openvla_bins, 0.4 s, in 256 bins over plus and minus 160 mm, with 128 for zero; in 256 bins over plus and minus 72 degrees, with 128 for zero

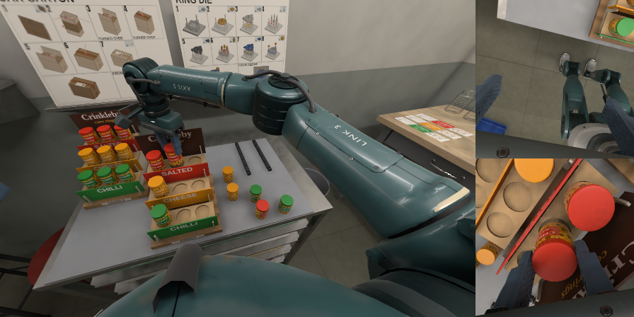R -206 -31 493, 1 73 68, -90 -29 32, 43. L -353 50 179, 0 73 68, 96 -18 19, 110. Base. Head -15 43. Camera 552, 0 -73 -68

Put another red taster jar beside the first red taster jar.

128 138 137 128 128 128 90 128 128 128 128 128 128 255 128 128 128 128 128
